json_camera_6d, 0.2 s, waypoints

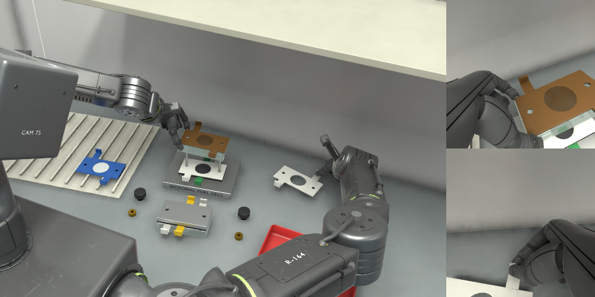R 243 59 1147, -54 36 76, 70 -30 65, 0, tips 13 34 104, 14 45 105, 5 38 53, -8 35 47, -18 35 43. L -94 -26 1093, 33 79 52, -21 60 -77, 35, tips 14 -7 105, 13 -71 105, 5 -38 52, -9 -36 47, -18 -35 42. Base. Camera 1575, 4 -78 -62
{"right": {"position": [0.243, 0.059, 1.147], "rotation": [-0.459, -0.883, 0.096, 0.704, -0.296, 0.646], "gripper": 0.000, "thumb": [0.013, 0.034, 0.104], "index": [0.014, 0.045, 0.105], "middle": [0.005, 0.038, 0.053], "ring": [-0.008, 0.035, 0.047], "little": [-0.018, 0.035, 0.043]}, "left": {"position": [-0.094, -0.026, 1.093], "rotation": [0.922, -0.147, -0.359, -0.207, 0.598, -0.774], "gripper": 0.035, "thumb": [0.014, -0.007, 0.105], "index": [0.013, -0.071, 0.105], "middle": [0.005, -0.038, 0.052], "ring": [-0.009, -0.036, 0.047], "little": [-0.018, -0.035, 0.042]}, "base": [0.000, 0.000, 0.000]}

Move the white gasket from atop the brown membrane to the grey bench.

{"right": {"position": [0.243, 0.070, 1.159], "rotation": [-0.470, -0.876, 0.105, 0.721, -0.313, 0.619], "gripper": 0.000, "thumb": [0.015, 0.044, 0.101], "index": [0.015, 0.035, 0.102], "middle": [0.005, 0.038, 0.053], "ring": [-0.009, 0.035, 0.048], "little": [-0.018, 0.035, 0.043]}, "left": {"position": [-0.095, -0.027, 1.092], "rotation": [0.921, -0.148, -0.360, -0.207, 0.598, -0.774], "gripper": 0.020, "thumb": [0.018, -0.046, 0.094], "index": [0.017, -0.031, 0.092], "middle": [0.005, -0.038, 0.052], "ring": [-0.009, -0.036, 0.047], "little": [-0.018, -0.034, 0.043]}, "base": [0.001, 0.000, 0.000]}
